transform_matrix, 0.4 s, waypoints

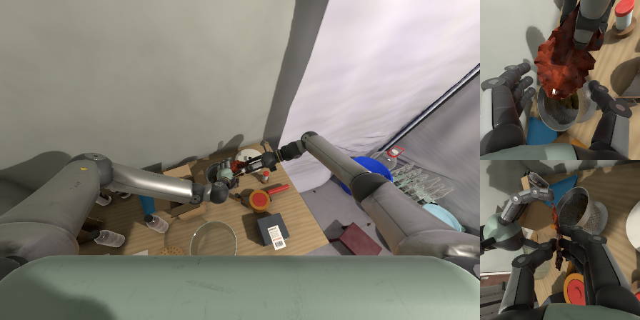R 550 -35 189, -10 88 -46, 68 -27 -68, 0, tips 0 -10 144, 23 7 147, 0 5 146, -23 8 147. L 541 41 173, 77 -15 -62, -61 -48 -63, 92, tips 0 57 145, 23 -54 147, 0 -52 147, -23 -50 147. Base. Head 0 54. Camera 129 0 849, 58 0 -82, 0 -100 0
right matrix: 0.723 0.683 -0.102 0.550 0.384 -0.275 0.881 -0.035 0.574 -0.677 -0.461 0.189; gripper: 0.000; thumb: 0.000 -0.010 0.144; index: 0.023 0.007 0.147; middle: 0.000 0.005 0.146; ring: -0.023 0.008 0.147
left matrix: 0.201 -0.608 0.768 0.541 -0.863 -0.481 -0.154 0.041 0.463 -0.632 -0.621 0.173; gripper: 0.092; thumb: 0.000 0.057 0.145; index: 0.023 -0.054 0.147; middle: 0.000 -0.052 0.147; ring: -0.023 -0.050 0.147
base: 0.000 0.000 0.000
head: 0.000 0.951

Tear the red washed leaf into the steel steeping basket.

right matrix: 0.702 0.706 -0.090 0.550 0.384 -0.269 0.883 -0.034 0.600 -0.655 -0.460 0.188; thumb: 0.000 0.008 0.134; index: 0.023 -0.004 0.141; middle: 0.000 -0.003 0.142; ring: -0.023 -0.005 0.141
left matrix: 0.195 -0.628 0.754 0.542 -0.869 -0.467 -0.165 0.042 0.455 -0.623 -0.636 0.173; gripper: 0.090; thumb: 0.000 0.055 0.145; index: 0.023 -0.053 0.146; ring: -0.023 -0.053 0.147
